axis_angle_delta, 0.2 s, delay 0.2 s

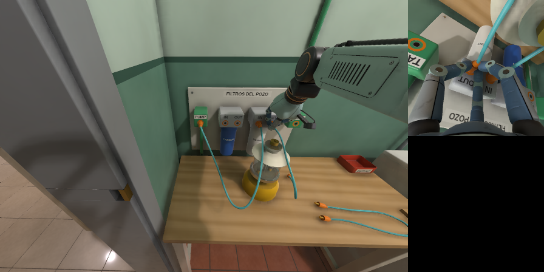R 585 -38 261, 49 0 -87, 0 100 0, 9, tips 0 -16 145, 10 7 147, -5 8 147. Base. Camera 109 213 523, 82 3 -57, 4 -100 0

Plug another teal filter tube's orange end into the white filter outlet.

position: -1.1 -0.1 -0.4; rotation: 0.03 -0.48 0.88 0.5; gripper: 0.0; thumb: 0.0 0.6 -0.3; index: -0.3 -0.2 -0.1; middle: 0.2 -1.0 -0.3
base: 0.0 0.0 0.0
